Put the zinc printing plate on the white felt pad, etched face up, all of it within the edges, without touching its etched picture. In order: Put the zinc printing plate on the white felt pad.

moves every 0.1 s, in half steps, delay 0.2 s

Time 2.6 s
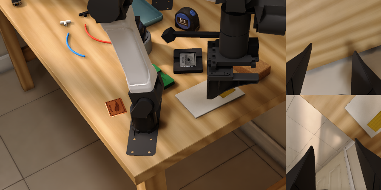C543 R516679441502600502513498599075 L552680579500600498512502599075

hold
R500502506499494498500
R501508516499482496500
R499514540498464494500
R493524568498442494500
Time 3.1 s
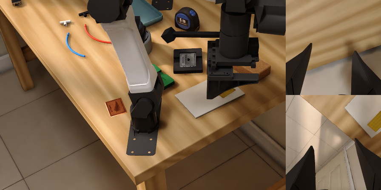C543 R517679442502600502512498599075 L552680579500600498512502599075

R491530594496420493500
R490534611495404491500
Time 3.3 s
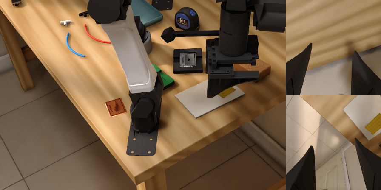C543 R516680445501600502504498600075 L552680579500600498512502599075

R492540623494394494500
R492548629492388494500
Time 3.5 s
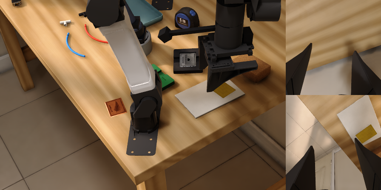C543 R515681451501600503490498599075 L552680579500600498512502599075

R499546635494388494500
R508544645497390491500
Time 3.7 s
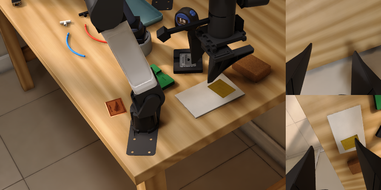C543 R513684461500600502463498593075 L552680579500600498512502599075

R511548652499394490500
R510554657503398489500
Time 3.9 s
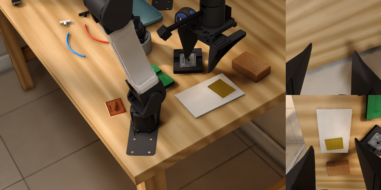C543 R511686472500600502438499578075 L552680579500600498512502599075

R511560654506406487500
R511566648508416487500
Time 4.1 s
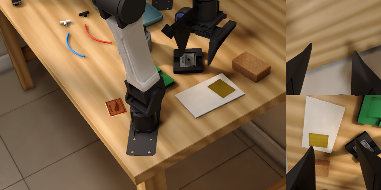C543 R510690482498600500419499558075 L552680579500600498512502599075

R513562626507432489500
R517550602507450489500
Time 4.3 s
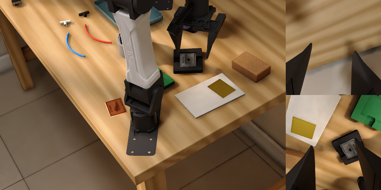C543 R508696495498600499405499532075 L552680579500600498512502599075

R521532577509466489500
hold
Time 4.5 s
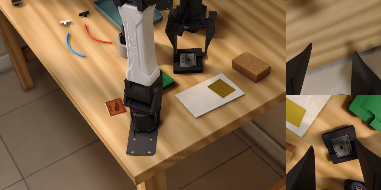C543 R507701502498600498401499516075 L552680579500600498512502599075

R522506535
hold
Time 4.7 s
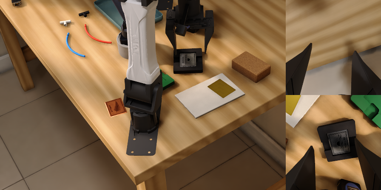C543 R507703506499600499400499510075 L552680579500600498512502599075

R518502522504494492491
R506508519503498497500
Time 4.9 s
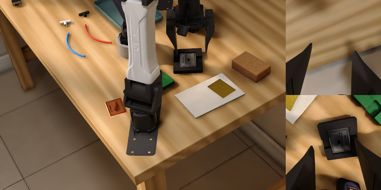C543 R508704508500600501400500507075 L552680579500600498512502599075

R491522518503502503500
R482534523508504504500
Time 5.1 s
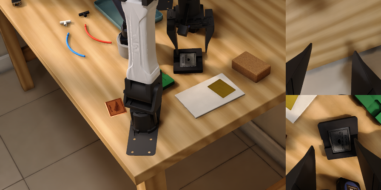C543 R508704508500600501400500507066 L552680579500600498512502599075

R477546533512504504500
R475550534512504504500
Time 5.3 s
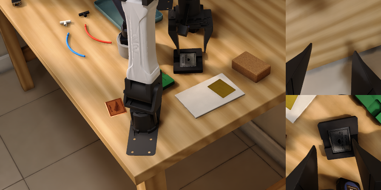C543 R508704508500600501400500507066 L552680579500600498512502599075

R478548535512504504500
R484538533
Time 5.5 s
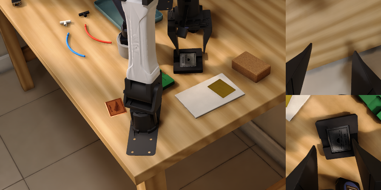C543 R507706510500600503400500507066 L552680579500600498512502599075

hold
hold
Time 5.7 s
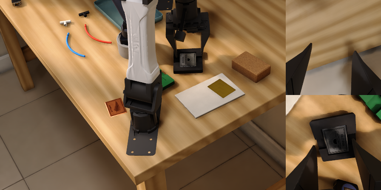C543 R505709511500600505400500507066 L552680579500600498512502599075

R491520509504502505500
hold
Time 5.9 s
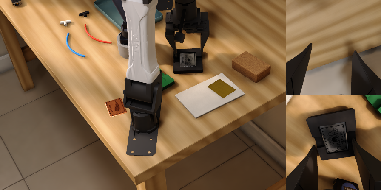C543 R505709513501600507400500507066 L552680579500600498512502599075

hold
R488518502
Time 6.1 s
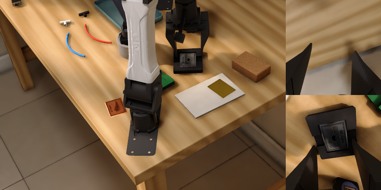C543 R505710514501600508400500508066 L552680579500600498512502599075

R488518502502502506500
R487524500501504508500
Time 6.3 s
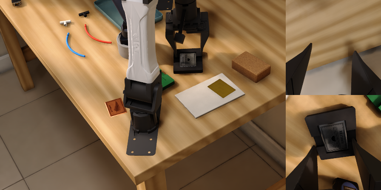C543 R505710514501600508400500508066 L552680579500600498512502599075

R487532498501506508500
R489536497
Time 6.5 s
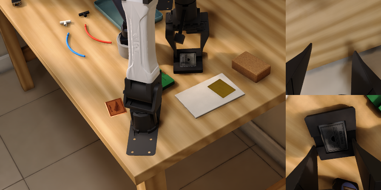C543 R505710513500600508400500508066 L552680579500600498512502599075

R489538499
hold
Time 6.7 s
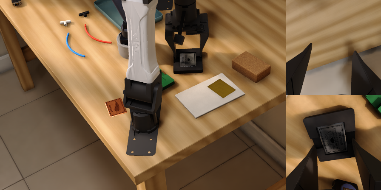C543 R505711513500600508400499508066 L552680579500600498512502599075

hold
R494520506
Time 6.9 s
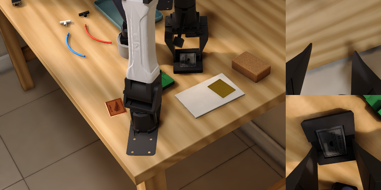C543 R504713512499600508400498509066 L552680579500600498512502599075

hold
R493518504502504506476
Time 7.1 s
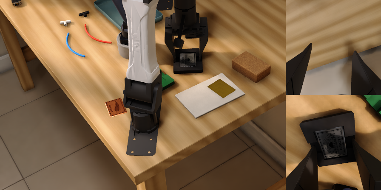C543 R504713513499600508400498509066 L552680579500600498512502599075

hold
hold
hold
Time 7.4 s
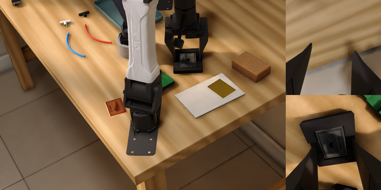C543 R504713513499600508400498509064 L552680579500600498512502599075

R493516504501504504497
R494498502
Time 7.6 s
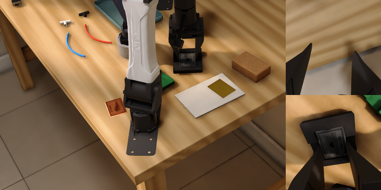C543 R504713513499600508400498509044 L552680579500600498512502599075

R494468502
R494446481501498504500
R493430448498488507500
R498426410498472507500
R503436370498452507500
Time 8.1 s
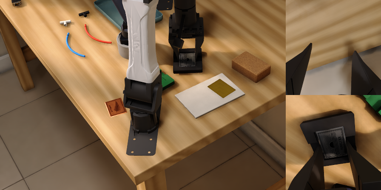C543 R504713512498600507400498509044 L552680579500600498512502599075

R505462338496434508500
R501490314492422509500
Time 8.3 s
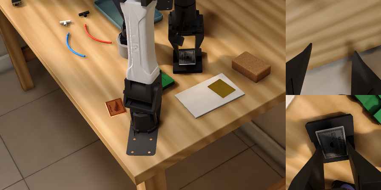C543 R505708509498600509400498507044 L552680579500600498512502599075

R500510323492416509500
R499524346497418509500
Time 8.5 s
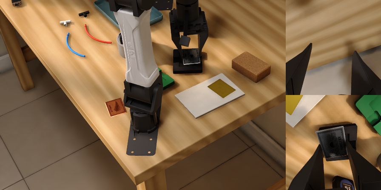C543 R506703503499599511400499500044 L552680579500600498512502599075

R504534393499428504500
R513540445506442500500
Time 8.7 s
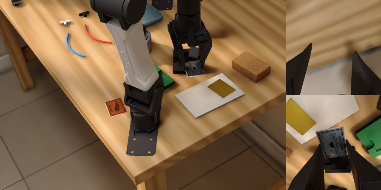C543 R508703486497600508401498484044 L552680579500600498512502599075

R515536482509456497500
hold
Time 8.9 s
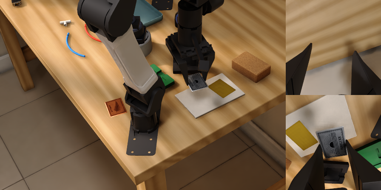C543 R508705476495600506405498470044 L552680579500600498512502599075

hold
hold
